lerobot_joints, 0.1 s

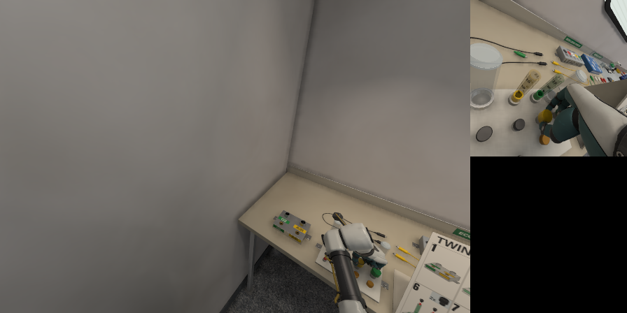R joints 26 10 71 -25 -83 69, 524 -409 46, 0 0 -100, 31 -95 0, 11, tips 15 29 124, 15 66 125, 6 43 67, -9 40 59, -21 40 54. Torso joints 439. Base. Camera 82 9 719, 86 12 -49, 14 -99 0
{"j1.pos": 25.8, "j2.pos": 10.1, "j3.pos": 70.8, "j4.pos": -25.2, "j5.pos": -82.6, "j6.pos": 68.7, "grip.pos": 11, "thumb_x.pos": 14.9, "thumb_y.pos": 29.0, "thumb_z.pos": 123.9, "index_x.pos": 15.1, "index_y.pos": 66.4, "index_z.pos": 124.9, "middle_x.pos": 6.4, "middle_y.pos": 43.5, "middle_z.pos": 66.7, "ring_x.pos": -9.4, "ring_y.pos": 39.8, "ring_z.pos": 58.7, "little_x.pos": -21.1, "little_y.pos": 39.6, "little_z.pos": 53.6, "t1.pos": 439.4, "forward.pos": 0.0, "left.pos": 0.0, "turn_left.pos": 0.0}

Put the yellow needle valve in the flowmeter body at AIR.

{"j1.pos": 25.8, "j2.pos": 10.2, "j3.pos": 71.7, "j4.pos": -25.1, "j5.pos": -83.4, "j6.pos": 68.3, "grip.pos": 0, "thumb_x.pos": 16.1, "thumb_y.pos": 41.4, "thumb_z.pos": 120.5, "index_x.pos": 16.8, "index_y.pos": 54.4, "index_z.pos": 121.8, "middle_x.pos": 6.4, "middle_y.pos": 43.5, "middle_z.pos": 63.7, "ring_x.pos": -9.5, "ring_y.pos": 40.6, "ring_z.pos": 57.1, "little_x.pos": -21.1, "little_y.pos": 40.6, "little_z.pos": 51.6, "t1.pos": 439.4, "forward.pos": 0.1, "left.pos": 0.1, "turn_left.pos": 0.0}
